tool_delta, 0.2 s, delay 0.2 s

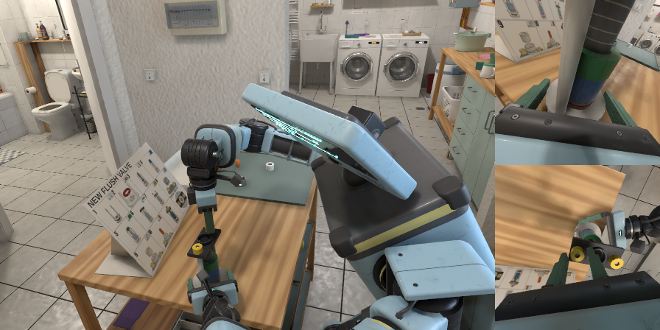R -133 544 707, 0 100 -2, 19 -2 -98, 36. L -145 711 672, -24 31 92, 97 -1 26, 99. Base. Camera 1553, -3 47 88, 100 6 0

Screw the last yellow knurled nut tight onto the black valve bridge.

R500499502500500437500 L495500501500499500489 B500500500
